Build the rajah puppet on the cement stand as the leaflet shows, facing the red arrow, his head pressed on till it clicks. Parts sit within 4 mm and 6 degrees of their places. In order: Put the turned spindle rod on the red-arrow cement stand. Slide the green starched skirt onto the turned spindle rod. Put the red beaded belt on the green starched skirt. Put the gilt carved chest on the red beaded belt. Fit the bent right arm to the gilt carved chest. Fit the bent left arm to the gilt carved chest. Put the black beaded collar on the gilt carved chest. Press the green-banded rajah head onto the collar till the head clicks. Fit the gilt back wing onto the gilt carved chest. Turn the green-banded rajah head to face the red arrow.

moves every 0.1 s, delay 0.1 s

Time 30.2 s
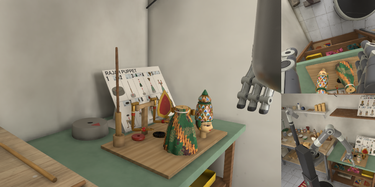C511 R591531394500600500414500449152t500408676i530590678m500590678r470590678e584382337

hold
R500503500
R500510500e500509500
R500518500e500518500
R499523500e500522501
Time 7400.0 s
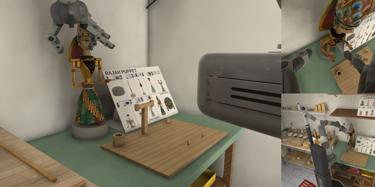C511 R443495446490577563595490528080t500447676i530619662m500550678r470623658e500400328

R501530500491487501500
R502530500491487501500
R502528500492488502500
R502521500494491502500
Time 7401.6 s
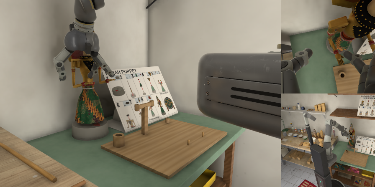C511 R443520446472587541583500556080t500447676i530619662m500550678r470623658e509399356

R497515503
R498509501
R497503498
R497500497
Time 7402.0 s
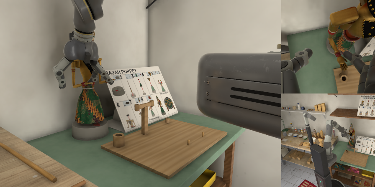C511 R442525447473587541583500556080t500447676i530619662m500550678r470623658e507402358

R497500498
R498500499
hold
hold
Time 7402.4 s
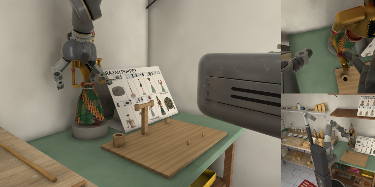C511 R440525446472587541583500556080t500447676i530619662m500550678r470623658e506402358

R500500500
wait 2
R502500501
R503499502
R505494501
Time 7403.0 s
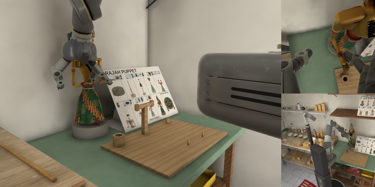C511 R441525447472587542583500556080t500447676i530619662m500550678r470623658e506402358

R506488500
R507480498
R508474496501500500500
R512470498502499501500
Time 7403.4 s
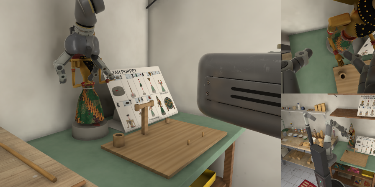C511 R443519446472586542583500556080t500447676i530619662m500550678r470623658e509399356

R518469500503499503500
R524468504505500503500
R526467504505500504500
R525467503505500504500
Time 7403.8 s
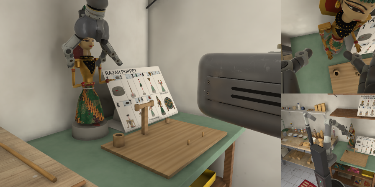C511 R452505447468582547582500557080t500447676i530619662m500550678r470623658e519390351

R525468505505500503500
R519475504504500503500
R513483503503500502500
R507492502
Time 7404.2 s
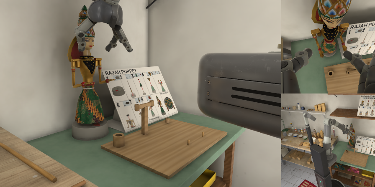C511 R461492448464577552582500557080t500447676i530619662m500550678r470623658e533383346

R502497501
hold
hold
R495505499499500500500
R489511498498500499500
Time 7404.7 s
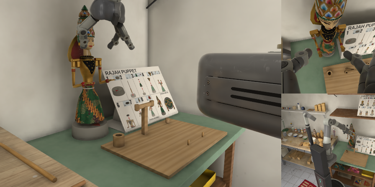C511 R462491448464577553582500557080t500447676i530619662m500550678r470623658e534382345

R483519497497500497500
R478525496495500496500
R476528496495500497500
R476530495495500497500
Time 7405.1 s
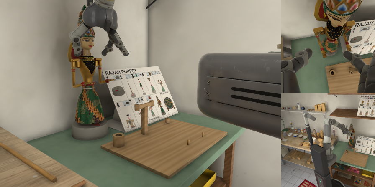C511 R454500447467581548582500557080t500447676i530619662m500550678r470623658e523388349

R478530495496500497500
R480528496496500497500
R485521497497500498500e485513510
R491513498498500499500
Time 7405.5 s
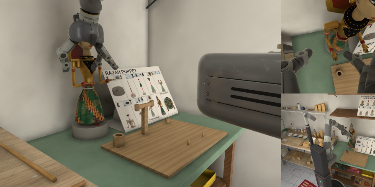C511 R445512445471585543582500557080t500447676i530619662m500550678r470623658e514394352

R497506500
hold
hold
hold
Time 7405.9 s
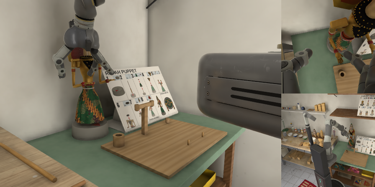C511 R443515445472587541582500557080t500447676i530619662m500550678r470623658e512396354

R500503501
R499509501
R499516503
R498519504
R497517504
